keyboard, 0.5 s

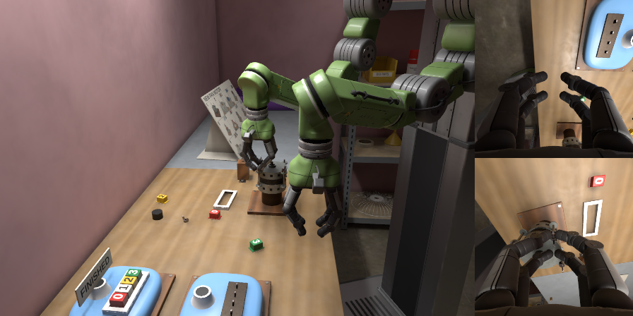R 51 414 978, 3 99 10, -93 -1 36, 4, tips 18 -11 145, 18 10 145, -18 8 146, -18 -9 146. L 131 388 603, 0 100 0, -99 0 13, 20, tips 18 18 147, 18 -18 147, -18 -18 147, -18 18 147. Base. Camera 563, -1 37 93, 100 4 0

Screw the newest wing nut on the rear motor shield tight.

R> z22 thumb 0 -6 1 index 0 7 1 middle 0 7 0 ring 0 -7 0 L> x1
